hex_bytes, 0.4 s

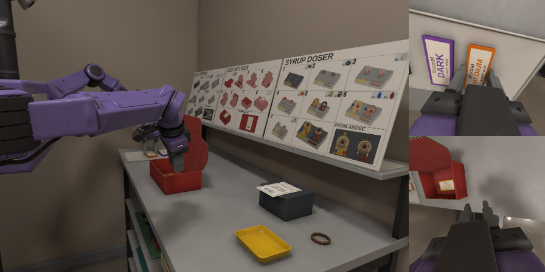R -79 214 702, 4 87 48, 48 41 -78, 28. L -297 344 1342, 0 100 0, -91 0 -42, 49. Base. Camera 1225, 0 18 98, 100 -2 0

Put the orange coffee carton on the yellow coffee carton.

800800800800800800B4295683F58580080080094A800800800
